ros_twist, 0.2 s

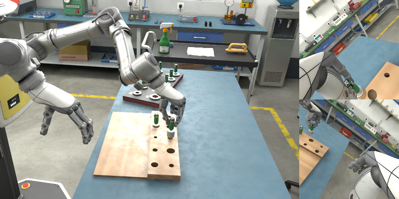R 495 -356 261, 0 0 -100, 100 0 0, 104, tips 9 -10 133, 25 112 135, 7 113 135, -11 113 131. L 762 -54 141, 5 -1 -100, -98 19 -5, 4, tips 16 -34 134, 20 -62 136, 7 -48 69, -11 -45 61. Base. Camera 795 -954 694, -12 88 -46, 99 15 3

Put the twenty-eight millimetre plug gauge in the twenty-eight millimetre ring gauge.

right_twist: {linear: {x: -0.002, y: 0.000, z: 0.001}, angular: {x: 0.00, y: 0.00, z: 0.00}}
right_gripper: {position: 0.104}
right_thumb: {thumb_x: 0.000, thumb_y: 0.000, thumb_z: 0.000}
right_index: {index_x: 0.000, index_y: 0.000, index_z: 0.000}
right_middle: {middle_x: 0.000, middle_y: 0.000, middle_z: 0.000}
right_ring: {ring_x: 0.000, ring_y: 0.000, ring_z: 0.000}
left_twist: {linear: {x: -0.043, y: 0.203, z: 0.102}, angular: {x: 0.00, y: -0.02, z: 0.29}}
left_gripper: {position: 0.000}
left_thumb: {thumb_x: 0.000, thumb_y: 0.000, thumb_z: 0.000}
left_index: {index_x: 0.000, index_y: 0.000, index_z: 0.000}
left_middle: {middle_x: 0.000, middle_y: 0.000, middle_z: 0.000}
left_ring: {ring_x: 0.000, ring_y: 0.000, ring_z: 0.000}
cmd_vel: {linear: {x: 0.000, y: 0.000}, angular: {z: 0.00}}
